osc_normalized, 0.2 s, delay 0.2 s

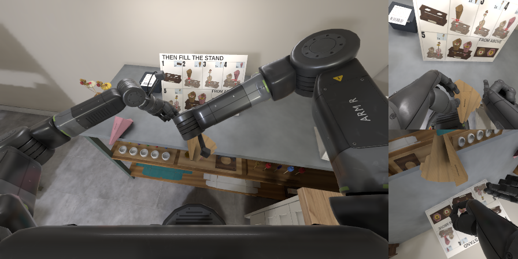R 462 -83 178, 62 -76 -20, 41 53 -74, 0, tips 32 78 95, 28 106 124, 5 40 64, -10 37 59, -22 38 54. L 453 63 143, -34 -68 -65, -84 -9 53, 9, tips 15 -32 124, 24 -56 126, 6 -57 125, -10 -40 66, -21 -39 60. Base. Head 0 54. Camera 66 2 618, 58 0 -81, 0 -100 0

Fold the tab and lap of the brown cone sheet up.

[-0.002, -0.011, 0.014, -0.158, -0.011, 0.156, 1.00, 0.000, 0.000, 0.000, 0.000, 0.000, 0.000, 0.000, 0.000, 0.000, 0.000, 0.000, 0.000, 0.000, 0.000, 0.000, 0.025, -0.036, -0.001, 0.059, -0.002, -0.055, 1.00, 0.001, -0.019, 0.000, 0.000, 0.000, 0.000, 0.000, 0.010, 0.000, 0.000, 0.000, 0.000, 0.000, 0.000, 0.000, 0.000, 0.000, 0.000, 0.000, 0.000]
